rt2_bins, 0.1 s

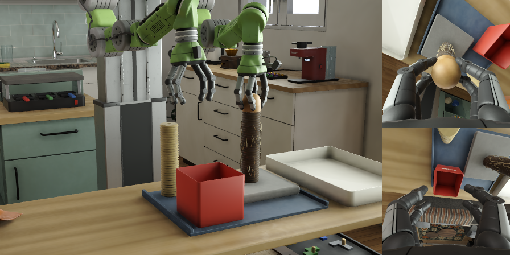R 631 -145 324, 14 2 -99, -9 100 1, 70, tips 18 -43 147, 18 43 147, -18 43 147, -18 -43 147. L 590 85 278, 0 0 -100, 41 -91 0, 32, tips 20 24 146, 18 -24 146, -18 -25 146, -18 25 146. Base. Camera 1865 -860 556, -85 49 -22, 50 87 -1

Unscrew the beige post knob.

0 128 128 128 128 128 128 113 128 128 128 128 128 128 128 128 128 128 128 128 128 128 128 128 128 168 219 128 128 128 128 128 128 128 128 128 128 128 128 128 128 128
